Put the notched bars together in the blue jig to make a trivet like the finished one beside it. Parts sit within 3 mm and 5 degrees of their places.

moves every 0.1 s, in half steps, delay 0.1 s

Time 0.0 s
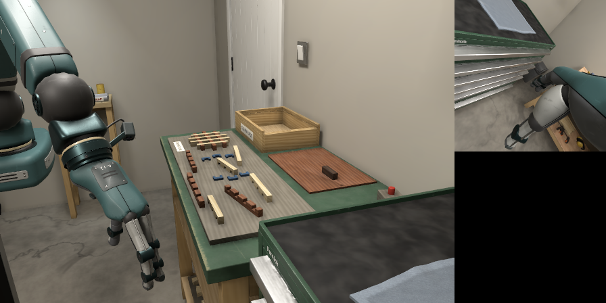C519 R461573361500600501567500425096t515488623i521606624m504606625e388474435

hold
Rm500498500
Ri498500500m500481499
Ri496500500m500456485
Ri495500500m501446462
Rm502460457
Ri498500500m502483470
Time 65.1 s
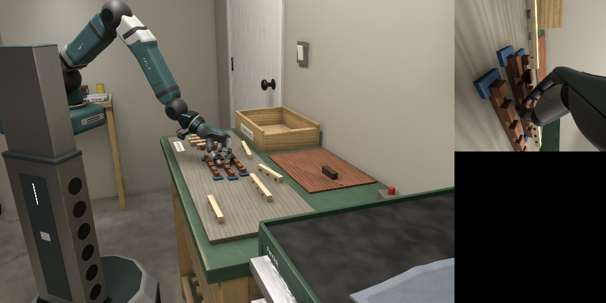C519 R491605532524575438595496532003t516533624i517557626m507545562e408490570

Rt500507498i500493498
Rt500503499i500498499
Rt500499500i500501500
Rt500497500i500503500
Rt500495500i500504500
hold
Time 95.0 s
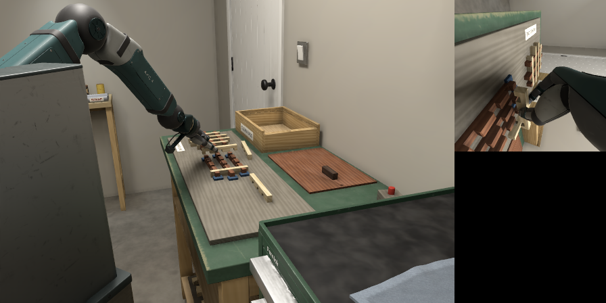C519 R482597543571568520474498597000t515534624i516558625m506541564e423499449

R497510507
R498510504
R498512501
R498516501
R498516501
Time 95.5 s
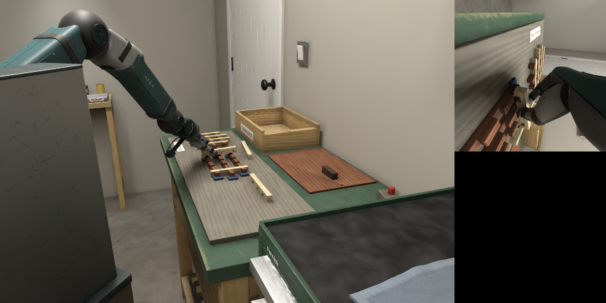C519 R481600544572566521473499596000t515534624i516558625m506541564e423501450

R500514500
R500512500
R500514500
R499514498
hold
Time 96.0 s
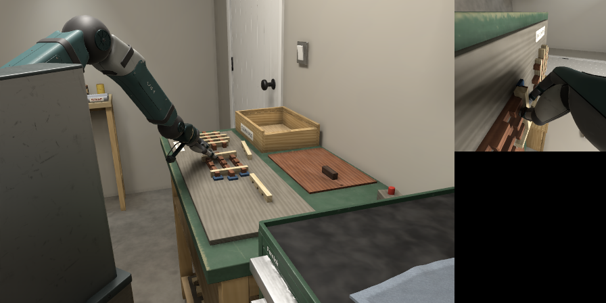C519 R481604544572566521473499596000t515534624i516558625m506541564e424504451

hold
hold
Rt501506498i501494498
Rt501500500i500499500
Rt500498500i500502500
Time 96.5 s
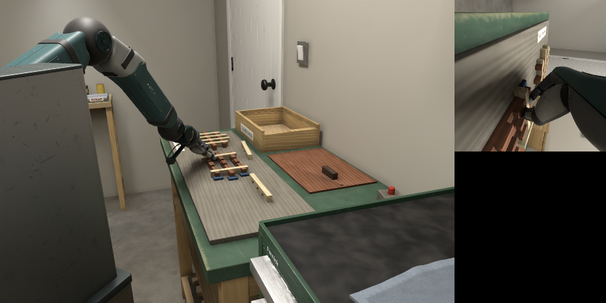C519 R481605544572566521473498596001t515534624i516559625m506541564e424505452

Rt500496500i500504500
Rt500496500i500504500
hold
hold
hold
R500490500i499501499
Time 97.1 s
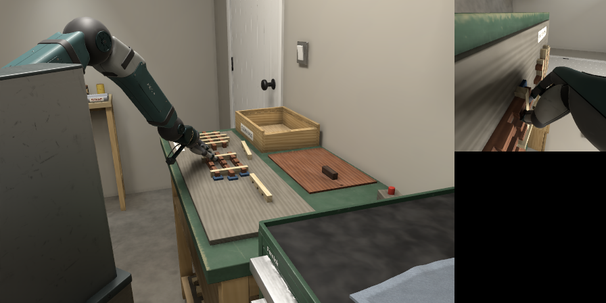C519 R481605544572566521473499596008t515529624i516564626m506541564e424505452

R500472500
R508458505506508510500m500500502
R523458511516524530500i500501500m500501503
R537468517523536545500m500502506
R541484517527542551500
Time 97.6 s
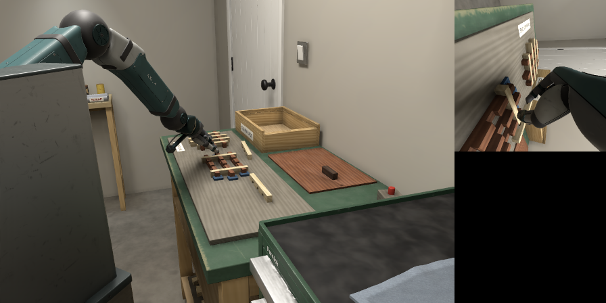C519 R484597546564575519485488598009t515529624i515565625m506541566e424501450

R540494515530544552500m501501504
R537496515530544552500
R536498513530544552500m500500502
R536498513532544551500m500500502
R535500511532544551500
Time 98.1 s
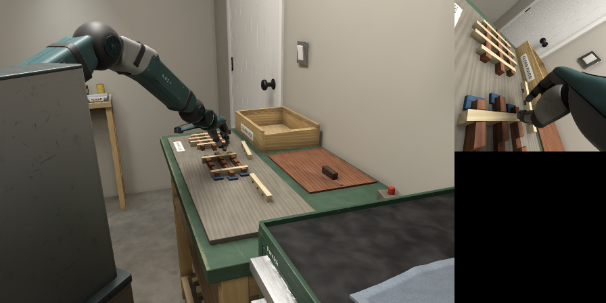C519 R493596550530593522536467587010t515529624i515565625m506542571e429507450

R534500509533544550500m500501502
R534500509533544550500
R536502508533544550500
R537502510533544550500m500501501
R537504510532544548500
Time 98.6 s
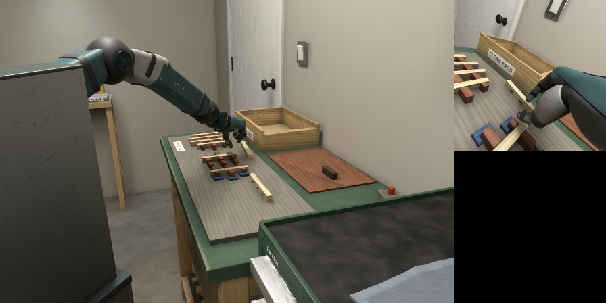C519 R501596554500590545581474553010t515529624i515565625m507543573e434514450

R537504510533542545500
R540502511531540542500
R534502509526532534500
R526502508519522523500
R515502505510512513500
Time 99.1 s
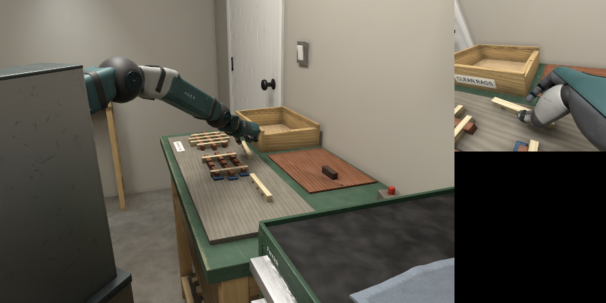C519 R510597558488572569599500517011t515529624i515565625m507543574e438525451

R507500500503504505500
hold
hold
hold
hold
R500508500502500499500t500498500i500501500
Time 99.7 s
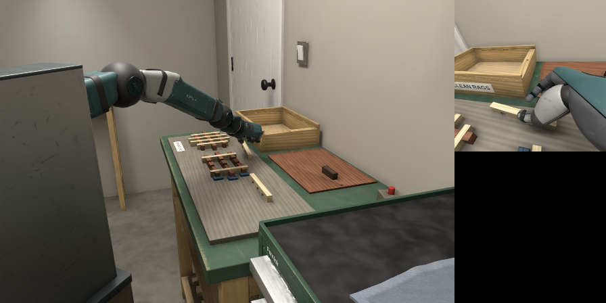C519 R511597558488570571599503513011t515529624i515565625m507543574e439527451

R499518498
R499530498503502501500
R500536500
R500530500
R500518500
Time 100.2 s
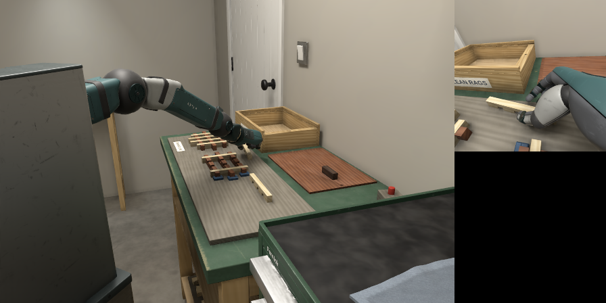C519 R511603558489568572599503513013t515527624i515566625m507543574e439531451

R500508500
hold
hold
Rt500505500i500497500
hold
Ri500496500
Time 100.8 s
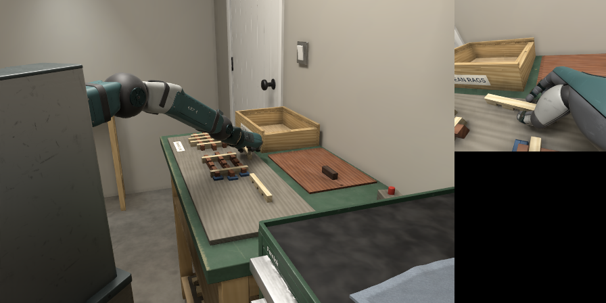C519 R511605558489568572599503513012t515528624i515566625m507543574e440533451

Rt500504500i500496500
Rt500504500i500496500
Rt500504500i500496500
Rt500499500i500499500
Rt501504499i501496499m500500499
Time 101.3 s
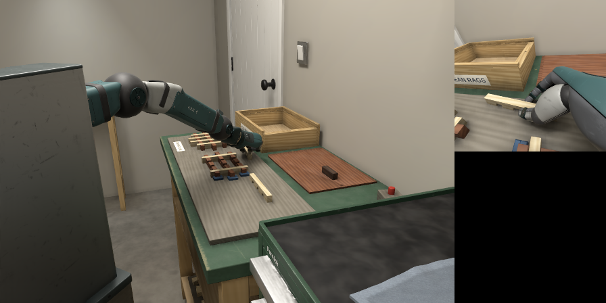C519 R511605558489568572599503513003t515534625i515561626m507543574e440533451

Rt501509497i502491497m500500497
Rt501513496i502489496
R500496500m500500497
R500482500t501512496i501489496m500500497
R497468495m500500497
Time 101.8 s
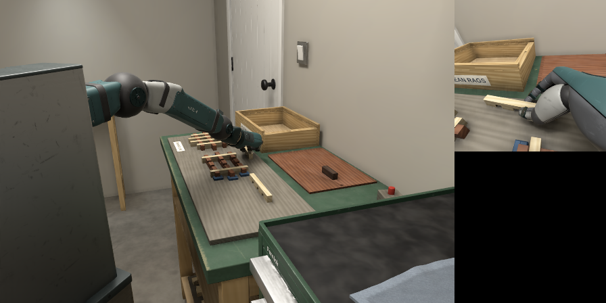C519 R511604558489568572599503513001t515535624i516559625m507544571e440533451

R480460475502500499500m500500497
R461462452m500500497
R443476434503498498500
R434492423502498496500m500500497
R431502418
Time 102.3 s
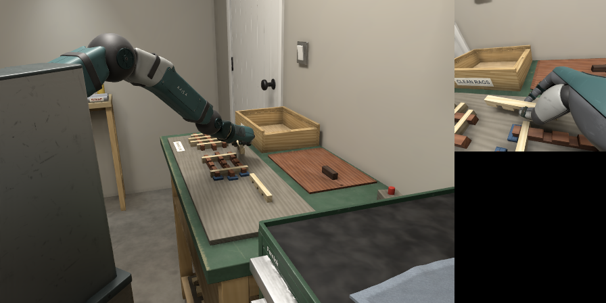C519 R502596547490567574599501513001t515535624i516559625m507544566e437513448

R432502420502498499500
R433504426503498498500m500501498
R441504435
R457504454
R471502473
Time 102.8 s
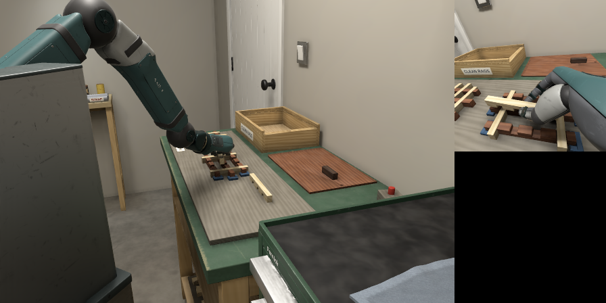C519 R486597527491566575599498513002t515535624i516559625m507545563e431495441

R485502488
hold
R498500501
R498500501
Rm499497499
hold
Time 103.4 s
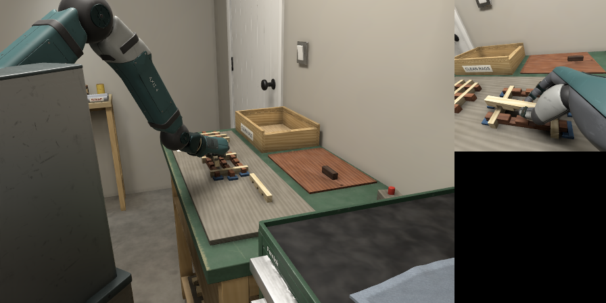C519 R483597525491566575599499514002t515535624i516559625m507545563e430493440

Rm499498500
Rm499498501
hold
Rm500499501
R500500500502500499500
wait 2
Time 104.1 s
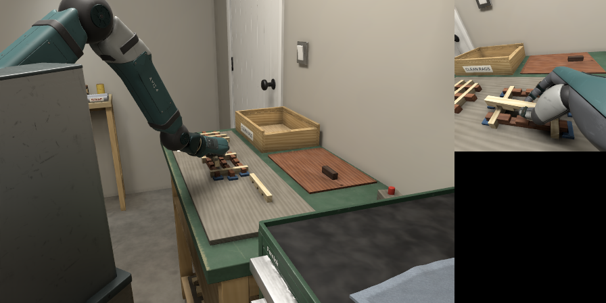C519 R483597525491565575599498514000t515535624i516559625m506541563e430493440

hold
R486498497500498500500
R469498491500496500500
R444498485503494501500
R426500483503492501500
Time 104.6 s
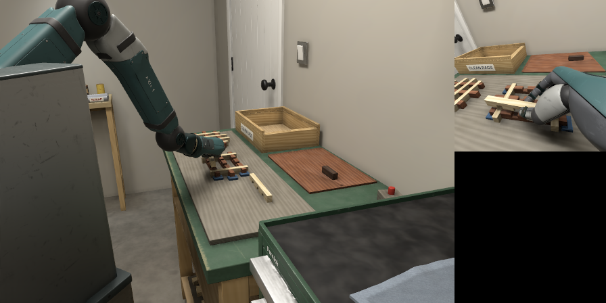C519 R477597523489565575599498516000t515535624i516559625m506541563e427491439

R421500483503492501500
R427500484503492501500
R444500490501494502500
R464500494501496502500
R483500499500498500500
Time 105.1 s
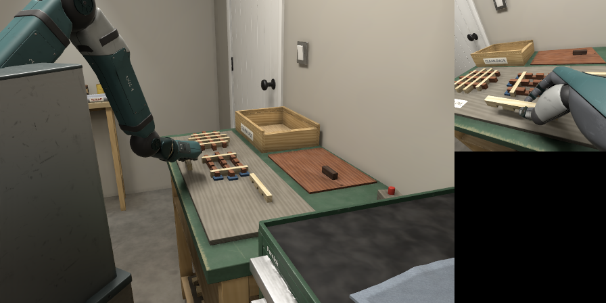C519 R461597519484564576598498522000t515535624i516559625m506541563e422487439

hold
hold
hold
B500500499
R500500500500500500500 B503500497
B507500493
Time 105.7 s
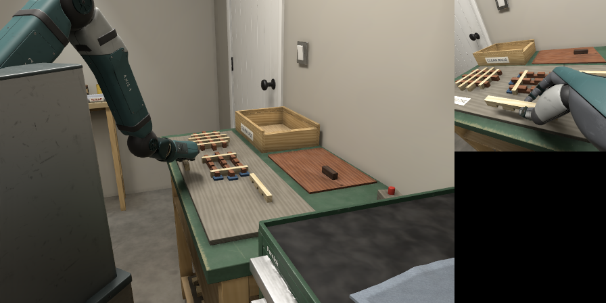C519 R461597519484564576598498522000t515535624i516559625m506541563e422486439

B513500490
B518500488
B523500486
B528500483
B533500478
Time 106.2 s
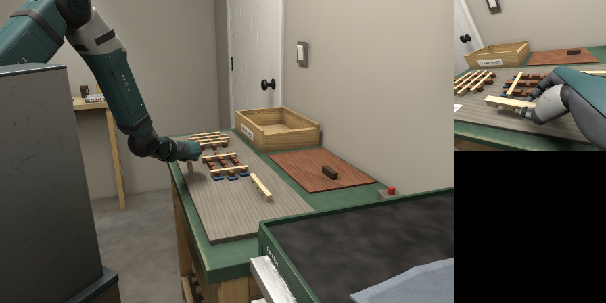C519 R464597519491564577599498514000t515535624i516559625m506541563e418486443

B537500474
B542500469
B546500464
R500500500 B550500458
B554499452
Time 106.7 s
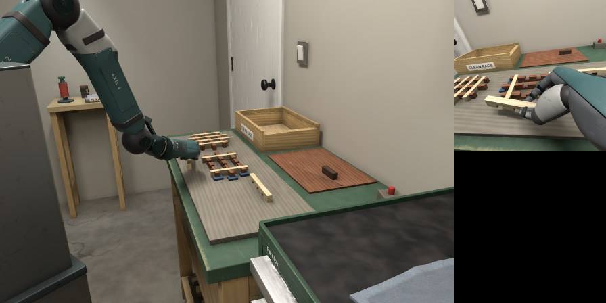C519 R464597522500564577600498501000t515535624i516559625m506541563e410486451

B557499447
R501500499 B561498443
B563498440
B566498436
B569497433
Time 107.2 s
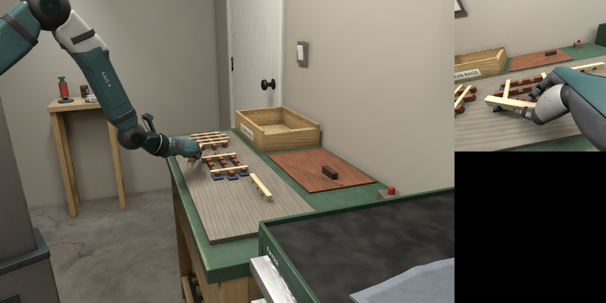C519 R467597524517564575598498480000t515535624i516559625m506541563e400486466

B571496429
B572496429
B574496429
B574496428
B574495428
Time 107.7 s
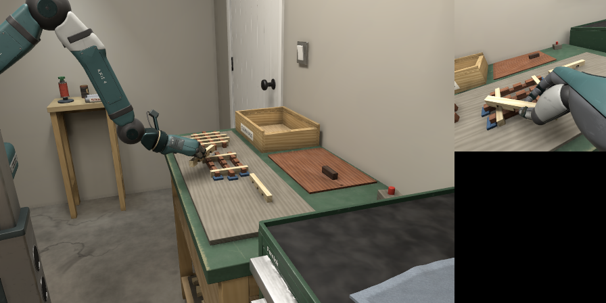C519 R471597526536564568589498455000t515535624i516559625m506541563e391486487

B574495428
B575495428
B574495429
B573495430
B572495433
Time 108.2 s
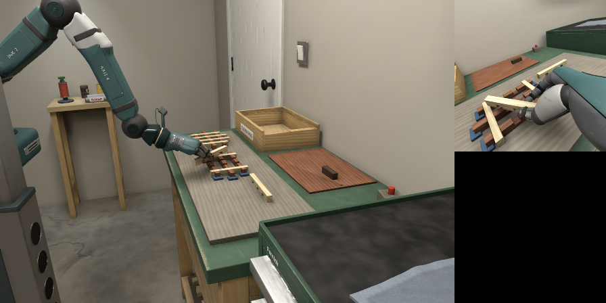C519 R477597525553564556574498433000t515535624i516559625m506541563e389486509

B570496435
B567496437
B565496437
B562496440
B559496444
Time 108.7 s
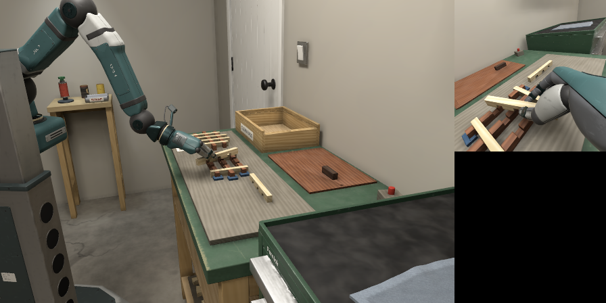C519 R481597524565564542555498417000t515535624i516559625m506541563e392486531

B556496448
B552497452
B548497457
B543498460
B539498465
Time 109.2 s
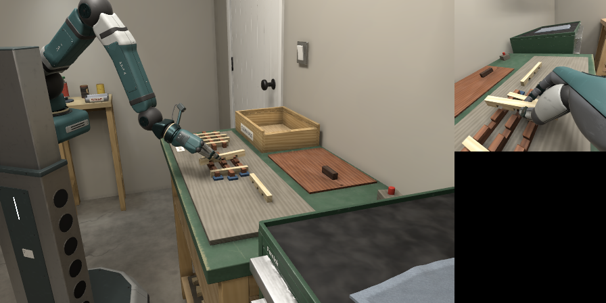C519 R484597522572564528538498408000t515535624i516559625m506541563e399486546

R500500500 B535498469
B530498474
B525499480
R500498500 B520499486
R501498502 B515499489
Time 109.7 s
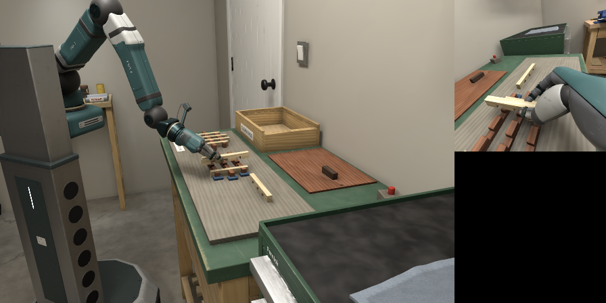C519 R486597522574564520528498404000t515535624i516559625m506541563e404486555

B509499493
B504499496
R499500498
hold
hold
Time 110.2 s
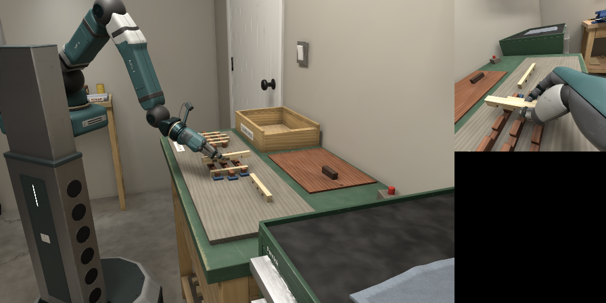C519 R487597523575564519526498404000t515535624i516559625m506541563e406486558

hold
hold
hold
hold
hold
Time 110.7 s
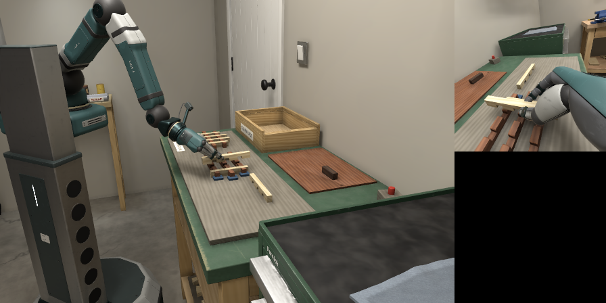C519 R487597522575564519526498403000t515535624i516559625m506541563e406486558

R499504505504502500500
R496510509507502500500
R496510509507502500500
R496508509507502500500
R499510505
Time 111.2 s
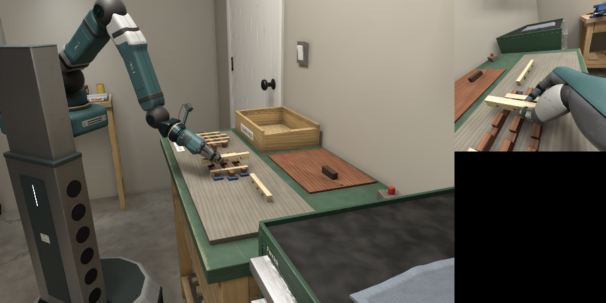C519 R486598524575563521524503403000t515535624i516559625m506541563e406487558

R498514501
R500516500
R500516500
R500514500
R500512500
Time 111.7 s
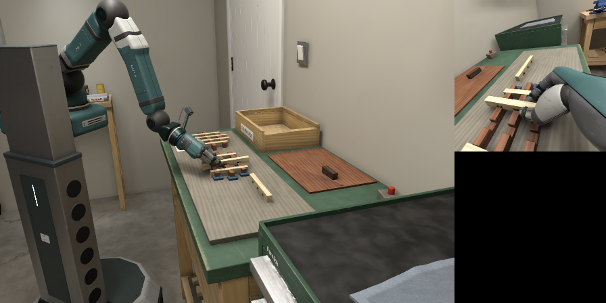C519 R486602524575563521524504403000t515535624i516559625m506541563e408489557

R500514500
R500514500
hold
hold
hold
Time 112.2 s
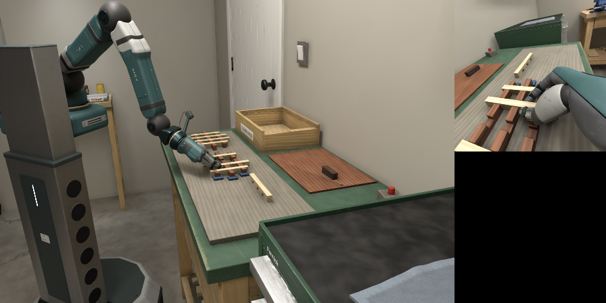C519 R486605524575563521524504403000t515535624i516559625m506541563e410491556

hold
Rt501506498i501494498
Rt500501500i500499500
Rt500498500i500502500
Rt500497500i500503500
Rt500497500
hold
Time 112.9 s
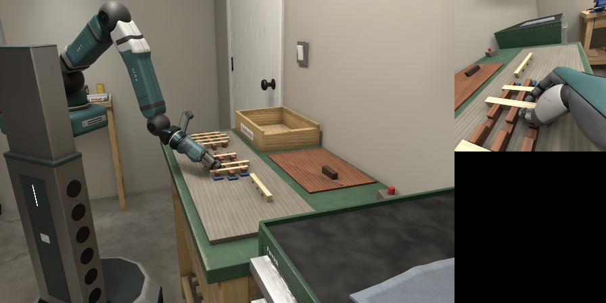C519 R486605524575563521524504403004t515533624i516562625m506541564e410491556

Rt500498500m500501504
Rt500498500i499501500m500502507
R498492501t500498500i499501500
R498474501
R508460491490492506500m500500502
R524456474470480520500i500501500m500500502
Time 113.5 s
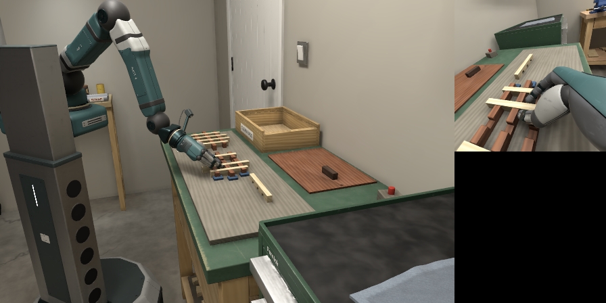C519 R486602524575563521524504403009t515530624i515564625m506542570e408489557

R536466463456470528500m500500502
R540482461450464533500m500500502
R537492465450462533500i500499500m500501502
R535496468449462532500
R531498470449460532500
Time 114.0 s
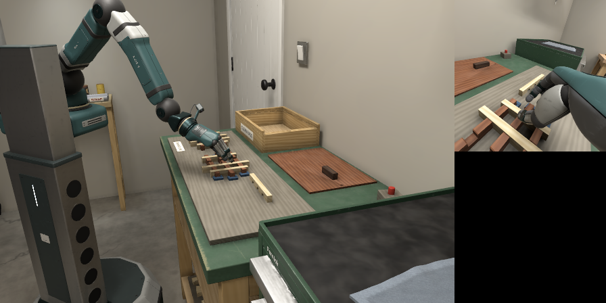C519 R495596514549587508555476420010t515529624i515566625m506542573e407488557

R531498470449460532500m500501501
R531498473449460532500m500501501
R530498476450458533500
R529500474450458533500
R531500473451458531500
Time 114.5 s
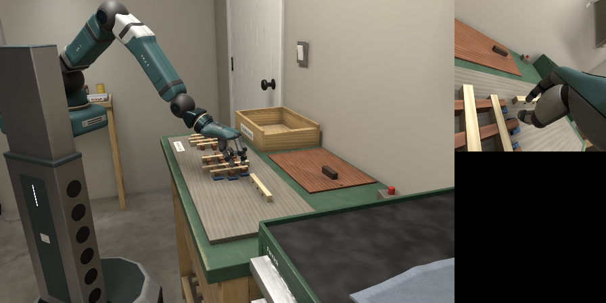C519 R502596505523595478587470462010t515529624i515565625m506543574e410492555

R531502473451458531500
R531502470451458531500
R532504468452458530500
R533504465456462528500
R528502468464470521500
